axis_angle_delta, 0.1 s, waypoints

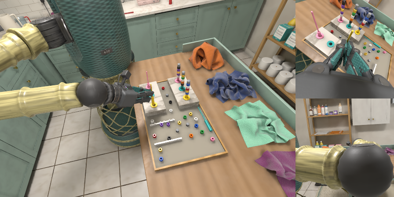R 543 65 940, -13 78 -62, 99 16 1, 3. Camera 933 -65 1383, -63 21 -75, 43 90 -11

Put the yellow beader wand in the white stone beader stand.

position: 0.0 0.1 -1.6; rotation: -0.20 0.98 -0.08 0.4; gripper: 0.0
